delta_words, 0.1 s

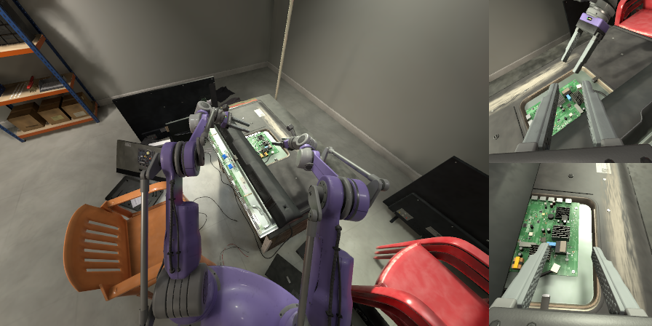R 199 711 692, -34 64 68, 90 0 45, 60. L 14 602 686, 89 45 2, -5 14 -99, 32. Camera 846, 0 80 60, 100 0 0

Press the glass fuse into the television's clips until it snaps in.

R right 3 up 10 near 7 tipaway 0 L down 1 near 1
